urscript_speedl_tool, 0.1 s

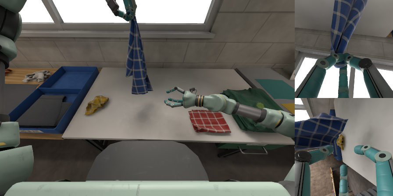R 126 440 387, -83 34 44, 3 81 -58, 50, tips 0 -33 147, 29 16 146, -29 16 146. L -72 74 475, 16 80 58, -83 43 -37, 0, tips 0 5 148, 5 -4 148, -8 -7 149. Base. Head 0 49. Camera 1429, 0 75 66, 100 0 0

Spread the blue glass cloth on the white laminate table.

speedl(in_tool([-0.006, 0.001, -0.001, -0.04, -0.12, -0.07]), a=5) # right
rq_move(165) # right
set_thumb([0.000, 0.000, 0.000]) # right
set_index([0.000, 0.000, 0.000]) # right
set_middle([0.000, 0.000, 0.000]) # right
speedl(in_tool([0.008, 0.006, -0.007, -0.02, -0.03, 0.69]), a=5) # left
rq_move(204) # left
set_thumb([0.000, 0.000, 0.000]) # left
set_index([0.000, 0.000, 0.000]) # left
set_middle([0.000, 0.000, 0.000]) # left
set_base([0.000, 0.000, 0.00])
set_head([0.00, 0.00])
